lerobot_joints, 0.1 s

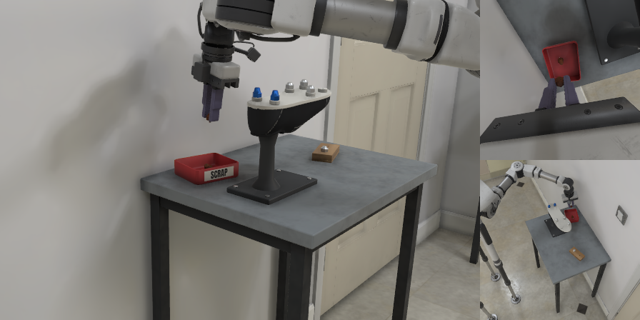R joints -19 99 94 91 87 79 -126, 768 -258 144, 13 -7 -99, -81 57 -15, 16. Torso joints 615. Base. Camera 369 862 392, 27 -92 -28, -96 -29 3
{"j1.pos": -19.5, "j2.pos": 98.7, "j3.pos": 94.4, "j4.pos": 90.8, "j5.pos": 86.9, "j6.pos": 79.1, "j7.pos": -126.2, "grip.pos": 14, "t1.pos": 615.5, "forward.pos": 0.0, "left.pos": 0.0, "turn_left.pos": 0.0}

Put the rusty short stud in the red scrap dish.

{"j1.pos": -19.9, "j2.pos": 95.2, "j3.pos": 97.9, "j4.pos": 89.1, "j5.pos": 91.2, "j6.pos": 74.5, "j7.pos": -130.0, "grip.pos": 8, "t1.pos": 615.5, "forward.pos": 0.1, "left.pos": 0.0, "turn_left.pos": 0.0}
